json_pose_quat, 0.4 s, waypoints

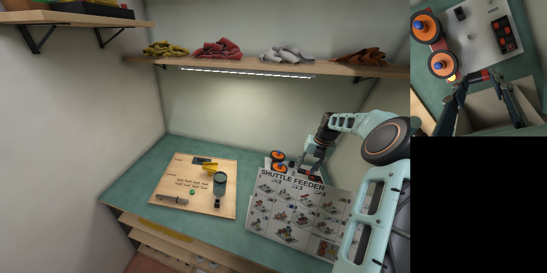R 672 -128 208, 14 -2 -99, -12 -99 0, 49. Base. Camera 4 165 756, 78 28 -56, 33 -94 0
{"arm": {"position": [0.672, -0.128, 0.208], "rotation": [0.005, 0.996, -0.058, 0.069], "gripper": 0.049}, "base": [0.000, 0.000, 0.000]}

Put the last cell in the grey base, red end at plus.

{"arm": {"position": [0.697, -0.234, 0.158], "rotation": [0.001, 0.996, 0.006, 0.085], "gripper": 0.040}}
